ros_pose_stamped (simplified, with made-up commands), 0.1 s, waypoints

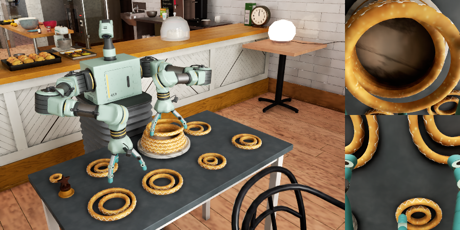R 555 -262 65, 1 3 -100, -62 -79 -3, 142, tips 0 -83 147, 71 41 146, -71 41 147. L 431 46 105, 2 1 -100, 74 67 2, 142, tips 0 95 138, 83 -48 137, -83 -48 137. Base. Camera 1534 -763 759, -73 56 -40, 62 78 -3
right_pose: {position: {x: 0.5549, y: -0.2621, z: 0.0649}, orientation: {x: -0.945, y: 0.326, z: -0.001, w: 0.018}}
right_gripper: {position: 0.1421}
right_thumb: {thumb_x: 0.0000, thumb_y: -0.0827, thumb_z: 0.1465}
right_index: {index_x: 0.0711, index_y: 0.0413, index_z: 0.1462}
right_middle: {middle_x: -0.0711, middle_y: 0.0412, middle_z: 0.1467}
left_pose: {position: {x: 0.4313, y: 0.0460, z: 0.1049}, orientation: {x: 0.405, y: 0.914, z: 0.010, w: 0.006}}
left_gripper: {position: 0.1421}
left_thumb: {thumb_x: 0.0000, thumb_y: 0.0947, thumb_z: 0.1378}
left_index: {index_x: 0.0833, index_y: -0.0479, index_z: 0.1370}
left_middle: {middle_x: -0.0834, middle_y: -0.0480, middle_z: 0.1370}
base: {forward: 0.0000, left: 0.0000, turn_left: 0.000}

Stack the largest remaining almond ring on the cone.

right_pose: {position: {x: 0.6207, y: -0.3400, z: 0.0449}, orientation: {x: -0.946, y: 0.325, z: -0.005, w: 0.017}}
right_thumb: {thumb_x: 0.0000, thumb_y: -0.0816, thumb_z: 0.1465}
right_index: {index_x: 0.0710, index_y: 0.0412, index_z: 0.1463}
right_middle: {middle_x: -0.0710, middle_y: 0.0411, middle_z: 0.1468}
left_pose: {position: {x: 0.4163, y: 0.0400, z: 0.0889}, orientation: {x: 0.406, y: 0.914, z: 0.007, w: 0.002}}
left_thumb: {thumb_x: 0.0000, thumb_y: 0.0796, thumb_z: 0.1439}
left_index: {index_x: 0.0623, index_y: -0.0359, index_z: 0.1470}
left_middle: {middle_x: -0.0624, middle_y: -0.0361, middle_z: 0.1469}
base: {forward: 0.0003, left: -0.0007, turn_left: -0.001}
